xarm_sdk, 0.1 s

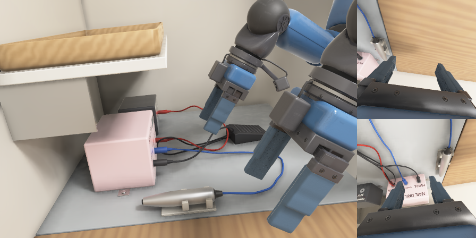R 570 67 125, 54 2 -84, -2 100 0, 60. L 529 320 124, 53 0 -85, 0 100 0, 94. Camera 626 612 336, 1 -94 -35, -99 2 -10
right.set_servo_cartesian([570.3, 67.4, 125.3, 179.8, 32.4, -178.7])
right.set_gripper_position(543)
left.set_servo_cartesian([529.2, 319.7, 124.1, 179.8, 32.0, 179.7])
left.set_gripper_position(850)

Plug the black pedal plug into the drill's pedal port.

right.set_servo_cartesian([557.2, 66.5, 131.0, 180.0, 32.2, -178.7])
left.set_servo_cartesian([529.6, 319.7, 123.9, 179.7, 32.0, 179.7])
